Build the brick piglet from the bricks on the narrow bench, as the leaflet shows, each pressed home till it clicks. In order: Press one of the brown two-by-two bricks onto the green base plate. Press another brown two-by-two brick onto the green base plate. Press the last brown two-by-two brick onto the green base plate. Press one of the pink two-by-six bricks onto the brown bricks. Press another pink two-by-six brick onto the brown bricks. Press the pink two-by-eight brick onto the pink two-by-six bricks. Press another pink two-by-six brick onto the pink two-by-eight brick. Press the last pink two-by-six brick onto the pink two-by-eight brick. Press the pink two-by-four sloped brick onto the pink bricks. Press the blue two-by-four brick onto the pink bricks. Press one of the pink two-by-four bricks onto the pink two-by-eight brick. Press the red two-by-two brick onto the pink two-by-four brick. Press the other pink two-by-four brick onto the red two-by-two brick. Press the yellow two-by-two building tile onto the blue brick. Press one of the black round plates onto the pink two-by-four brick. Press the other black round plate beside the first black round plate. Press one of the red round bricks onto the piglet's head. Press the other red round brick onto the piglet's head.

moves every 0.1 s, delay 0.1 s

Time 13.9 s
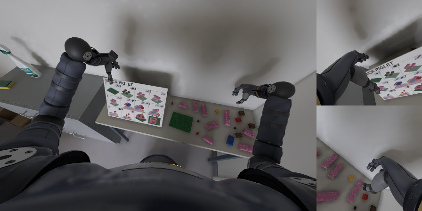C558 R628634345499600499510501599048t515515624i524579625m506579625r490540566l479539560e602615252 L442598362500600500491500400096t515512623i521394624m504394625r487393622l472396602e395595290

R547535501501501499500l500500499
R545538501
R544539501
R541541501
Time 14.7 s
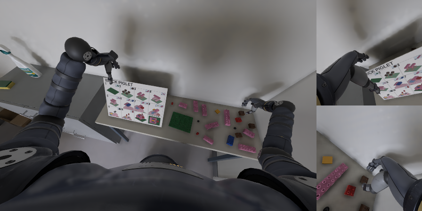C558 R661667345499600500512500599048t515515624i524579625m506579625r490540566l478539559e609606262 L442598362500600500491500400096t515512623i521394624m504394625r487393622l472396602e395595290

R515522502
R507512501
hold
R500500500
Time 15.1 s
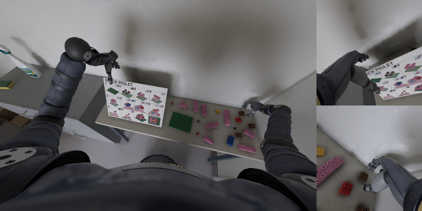C558 R664672345500600500512500599048t515515624i524579625m506579625r490540566l478539559e611602267 L442598362500600500491500400096t515512623i521394624m504394625r487393622l472396602e395595289

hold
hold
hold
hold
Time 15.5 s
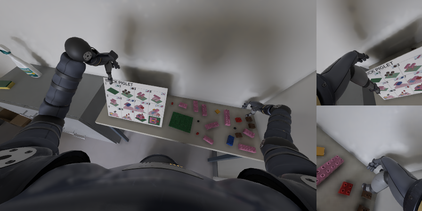C558 R664672346500600500512500599048t515515624i524579625m506579625r490540566l478539559e611602268 L442598362500600500491500400096t515512623i521394624m504394625r487393622l472396602e395595290

hold
R503498495500499498500t500502500i500498500m500497500
R508497489499499495500t500509500i500496500r500500499
R513497482499498493500t500502500i500498500r500500499
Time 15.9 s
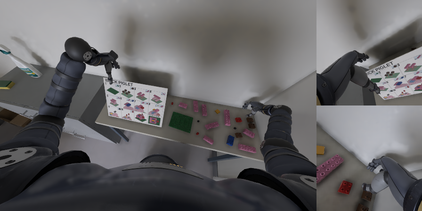C558 R666671343504600499511500599044t515517624i524577625m506577625r490540566l478539559e611603265 L442598362500600500491500400096t515512623i521394624m504394625r487393622l472396602e395595290

R515499479499498492500t501510499i500495500m500496500
R514501481499498492500t500497500i500501500m500500501r500500501
R510503485500498493500i500501500r500500501
R505503492m500502500
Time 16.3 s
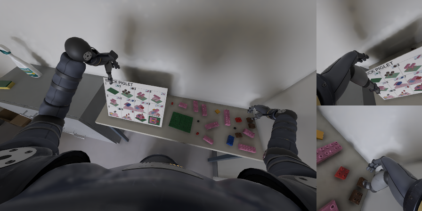C558 R672672335516599499508500600042t515519624i524576625m506576626r490540566l478539559e612606257 L442598363500600500491500400096t515512623i521394624m504394625r487393622l472396602e395595290

hold
hold
hold
R502503496
R505506492499500500500
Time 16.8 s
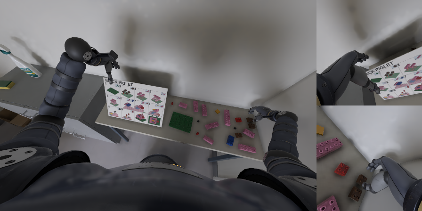C558 R673672335516599499508500600043t515517624i524576625m506576625r490540566l478539559e612606257 L442598362500600500491500400096t515512623i521394624m504394625r487393622l472396602e395595290

R504510493
R501512498t500502500i500498500m500498500
R500514500t500505500r500500499
R500512501t500503500i500497500m500497500
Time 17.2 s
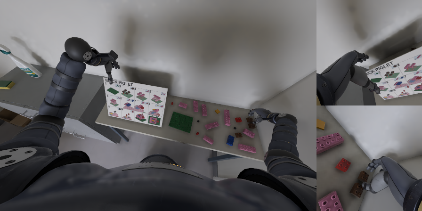C558 R674677333515599498508500600040t515519624i524575625m506575625r490540566l478539559e612605259 L442598363500600500491500400096t515512623i521394624m504394625r487393622l472396602e395595290

R499508500t500504500i500495500m500495500
R500504500t500504500
Ri500495500m500495500r500500501
R500500500t500503500i500495500m500495500
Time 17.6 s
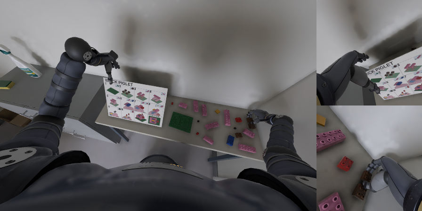C558 R674680333515599498508500600032t515523624i524570625m506570625r490540566l478539559e612604261 L442598363500600500491500400096t515512623i521394624m504394625r487393622l472396602e395595290

Rt500503500i500495500m500495500
Rt499500500i500499500m501500500
Rt500507499i500498499m500498499r500500499
Rt501514497i499495499m500495498r500500497l501501497
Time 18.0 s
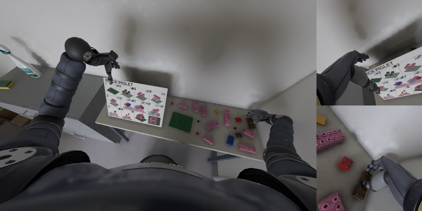C558 R674680333516599498508500600029t515523624i524568625m506568625r490540566l478539559e612605260 L442598363500600500491500400096t515512623i521394624m504394625r487393622l472396602e395595290

R500499500t502518495i499493498m499493497
R500492500i499492498r500500497
R498484500t502517496i499490498m500491497r500500497l500500498
R486481501500497500500r500500497l500500498
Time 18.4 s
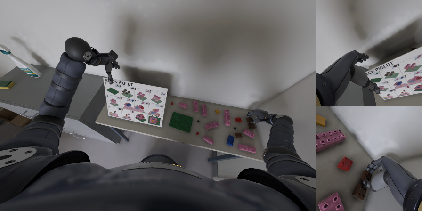C558 R674677333516599498508501600026t515526624i524568625m506568625r490540563l479540556e612606258 L442598362500600500491500400096t515512623i521394624m504394625r487393622l472396602e395595290

R470484502500494500500r500500497l500500498
R457489502500491500500r500500497l501501498
R451492502500488501500e484518478
R445494503500486501500r500501497l500501498
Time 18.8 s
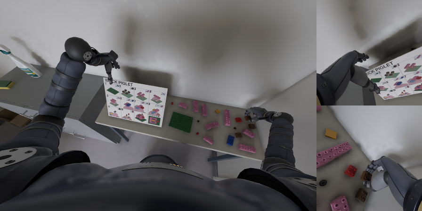C558 R660671334516599500498501600026t515525624i524567626m507567625r490540559l479540554e607613247 L442598363500600500491500400096t515512623i521394624m504394625r487393622l472396602e395595290

R442496504500484500500
R440498504500483500500
R439499504500483501500r499501499l500501499
R439499504500483501500
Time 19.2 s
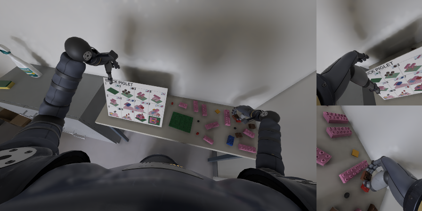C558 R632670336516599504471501596026t515525624i524567626m507567625r490541557l478541552e601618240 L442598363500600500491500400096t515512623i521394624m504394625r487393622l472396602e395595290

R440500503500483501500
R440501503500484501500r500501499
R440502503500484501500e485508499
R441502504500483500500e484507503
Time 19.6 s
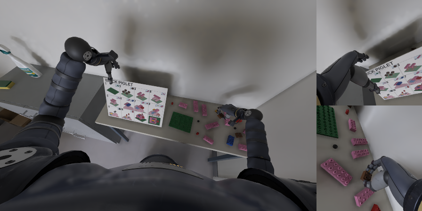C558 R605670337514599508449500586026t515525624i524567626m507567625r490542556l478542551e595621238 L442598363500600500491500400096t515512623i521394624m504394625r487393622l472396602e395595290

R440502504500483500500
R440502504500483501500
R440503503500483501500
R441504503500484501500
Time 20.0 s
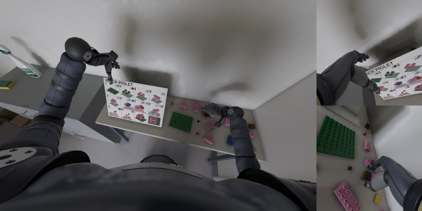C558 R583671339512599510431501572026t515525624i524567626m507567625r490542556l478542551e589624240 L442598363500600500491500400096t515512623i521394624m504394625r487393622l472396602e395595290

R441504504500484501500e482506513
R440504504500483501500e480506516
R441505503500483500500e480505517
R447505503500485500500
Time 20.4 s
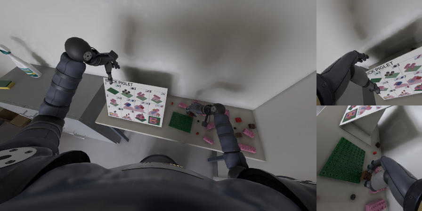C558 R554673340508599513414501550026t515525624i524567626m507567625r490542556l478542551e581626247 L442598362500600500491500400096t515512623i521394624m504394625r487393622l472396602e395595290

R454504503500487501500
R463504502500489501500
R472503501500492500500e494499511
R485502500500496500500e499498507
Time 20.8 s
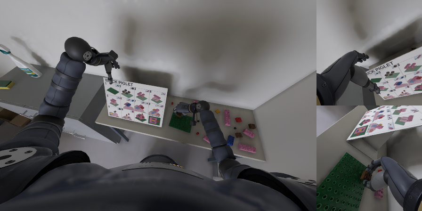C558 R538675341506599514407500536026t515525624i524567626m507567625r490542556l478542551e576626253 L442598362500600500491500400096t515512623i521394624m504394625r487393622l472396602e395595290

hold
hold
hold
R500500500
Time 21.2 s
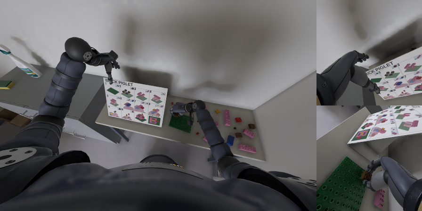C558 R535675342506599514406500534026t515525624i524567626m507567625r490542556l478542551e576626253 L442598363500600500491500400096t515512623i521394624m504394625r487393622l472396602e395595290

hold
hold
R500502499500501500500
R501504499500502500500
R501504499
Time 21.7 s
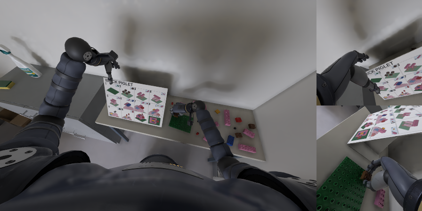C558 R536676341506599514407500536026t515525624i524567626m507567625r490542556l478542551e576626253 L442598363500600500491500400096t515512623i521394624m504394625r487393622l472396602e395595290

R500503500t503517495i499491497m499492498r500501500
R500503500
R500503500
R500502500
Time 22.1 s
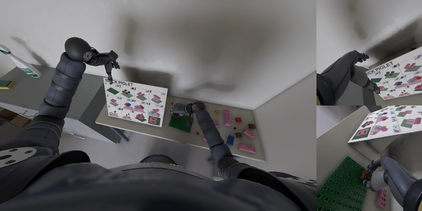C558 R536677341506599514407500536026t516525624i524567625m506567625r490543556l478542551e576626253 L442598363500600500491500400096t515512623i521394624m504394625r487393622l472396602e395595290

hold
hold
R500502500t504528490i498486496m500487495
Rt506541481i497479492m499481491
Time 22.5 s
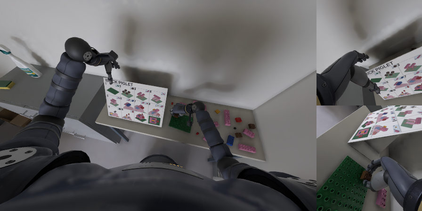C558 R536677341506599514407500536026t515526624i524566625m506567625r490543556l478542551e576626253 L442598363500600500491500400096t515512623i521394624m504394625r487393622l472396602e395595290

R500504500t506542480i497478492m499480491
R500507500t506542480m499479491
R500509499
R500509499
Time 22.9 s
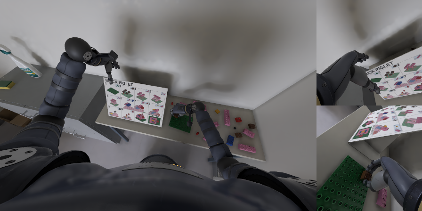C558 R536678342506599515407500536025t515526624i524566625m506566625r490543556l478542551e576626253 L442598363500600500491500400096t515512623i521394624m504394625r487393622l472396602e395595290

R500508499
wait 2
R500504500t503523493i498489497m499489496
R500500500500500500500t500501500i500500501m500499500
R500500500t500499500i500501500m500501500
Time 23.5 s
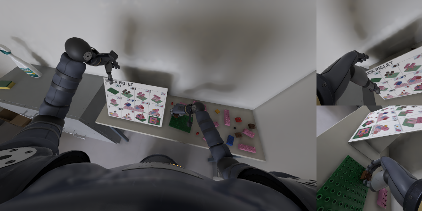C558 R536678342506599515407500536025t515526624i524566625m506567625r490543556l478542551e576626253 L442598363500600500491500400096t515512623i521394624m504394625r487393622l472396602e395595290

Rt500498500i500503500m500503500
Rt500498499i500504499m500504499
R500500500t500493500i500508500m500507500r500499502l500499501
Rt500495500i500505500m500505500r500500504l501498505
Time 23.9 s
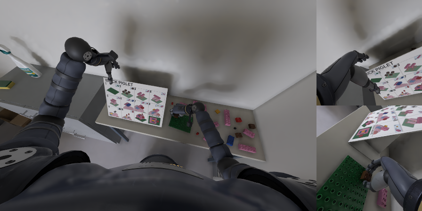C558 R536678341505599515407500536035t515521624i524572625m506572625r490543557l478542551e576626252 L442598363500600500491500400096t515512623i521394624m504394625r487393622l472396602e395595290

R500497500t500497500r500499504l500499503
R500487500r500497504l500498505
R501477502t500497500i500504500m500504500r500498504l500499504
R505478512500502500500t500488500i500513500m500513500r500499505
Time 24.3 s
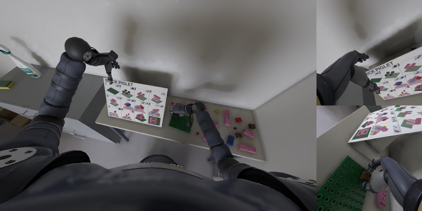C558 R536675341505599515407500536041t515518624i524574625m506575625r490540561l478540556e577626253 L442598362500600500491500400096t515512623i521394624m504394625r487393622l472396602e395595290

R509485524500503500500t500480500i500520500m500520500
R508491534t500478500i500521500m500522500l501500501
R503493541500501500500i500514500e501486540
R494497545500501500500m500507500e501481546
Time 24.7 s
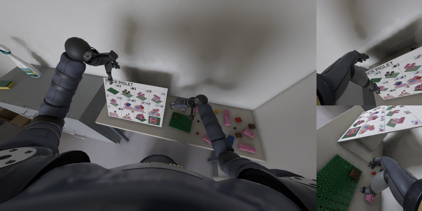C558 R538669353506599515408500539085t515497624i524597626m506597625r490540566l479539559e577622265 L442598363500600500491500400096t515512623i521394624m504394625r487393622l472396602e395595290

R486500546500501500500e499476549
R477503544500501500500e488475547
R471505540500502500500e475478541
R467506531e468482532
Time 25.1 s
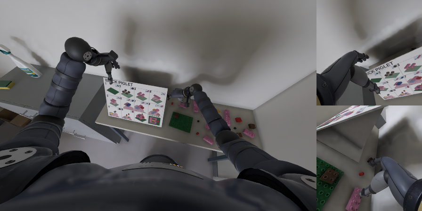C558 R531669372506599514408500540093t515493624i524601626m506601625r490540566l479539559e572612285 L442598362500600500491500400096t515512623i521394624m504394625r487393622l472396602e395595290

R467506523e468483525
R472505515501501500500e473486518
R478504510
R488502505
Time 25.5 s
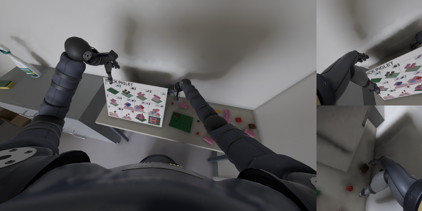C558 R519671381506599514409500542093t515493624i524601626m506601625r490540566l479539559e560605294 L442598362500600500491500400096t515512623i521394624m504394625r487393622l472396602e395595290

hold
hold
hold
hold
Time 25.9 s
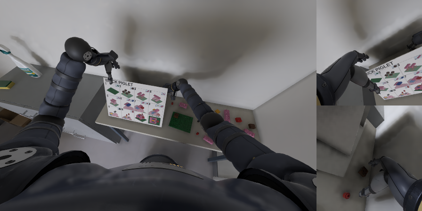C558 R517672382506599514409500542093t515493624i524601626m506601625r490540566l479539559e559605295 L442598362500600500491500400096t515512623i521394624m504394625r487393622l472396602e395595290

R500508498500501500500
R500516497500502500500
R500517497e499498502
R500514499e500494505
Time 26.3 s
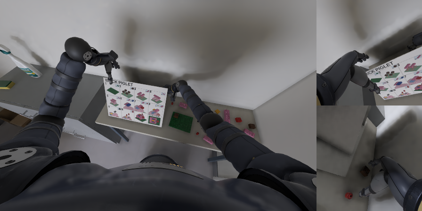C558 R517676381507599514410500543093t515493624i524601626m506601625r490540566l479539559e558605295 L442598362500600500491500400096t515512623i521394624m504394625r487393622l472396602e395595290

R501510500e499494505
R500506500e499497503
hold
hold
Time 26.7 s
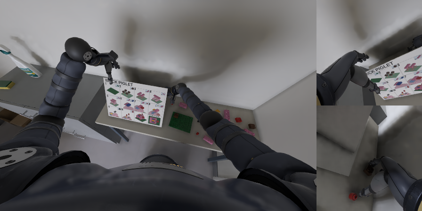C558 R517680381507599514410500543093t515493624i524601626m506601625r490540566l479539559e558603296 L442598362500600500491500400096t515512623i521394624m504394625r487393622l472396602e395595290

hold
Rt500505500i500497500m500496500
Rt500513500i500489500m500488500
Rt500513500i500489500
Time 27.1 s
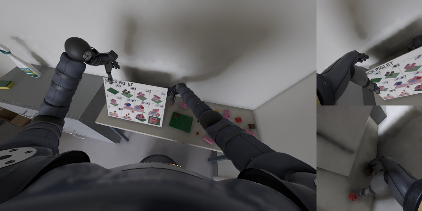C558 R517680381507599514410500543076t515501624i524593626m506593625r490540566l479539559e558603296 L442598362500600500491500400096t515512623i521394624m504394625r487393622l472396602e395595290

Rt500512500i500490500m500488500
Rt500513500i500490500m500488500
Rt500506500i500490500m500488500
Rt500504500i500490500m500495500
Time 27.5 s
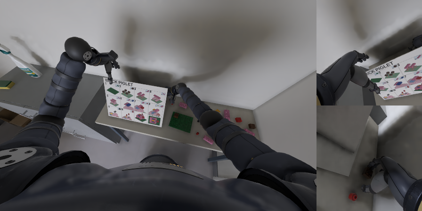C558 R517680381507599514410500543052t515513624i524582626m506580626r490540566l479539559e558603296 L442598363500600500491500400096t515512623i521394624m504394625r487393622l472396602e395595290

Rt500503500i500496500m500496500
Ri500497500
Rt500499500m500499500
Rt500503499i500495499m500497499
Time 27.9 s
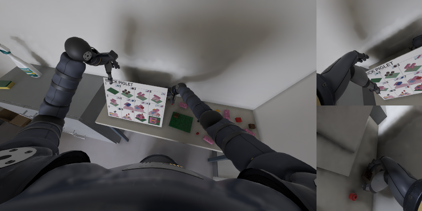C558 R517680381507599514410500543046t515515624i524577626m506577626r490540566l479539559e558603296 L442598362500600500491500400096t515512623i521394624m504394625r487393622l472396602e395595290

Rt500503500m500496500
Rt500505500i500494500m500495500
Rt500504500m500496500
Rt500504500i500496500m500495500
